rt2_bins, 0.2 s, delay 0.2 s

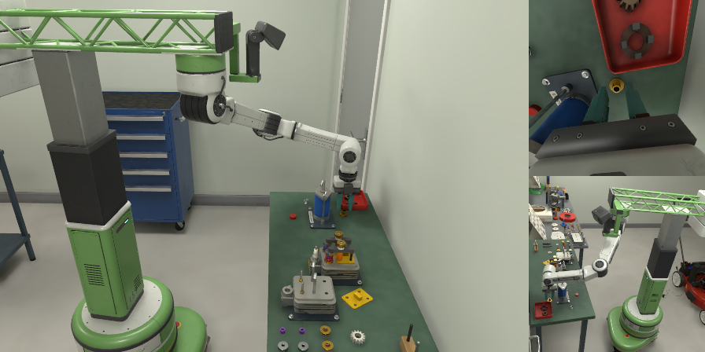R 788 255 41, 0 0 -100, 99 14 0, 32. Base. Camera 694 -1088 807, -15 89 -44, 99 17 0

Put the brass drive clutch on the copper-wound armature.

0 128 128 125 128 128 128 200 128 128 128
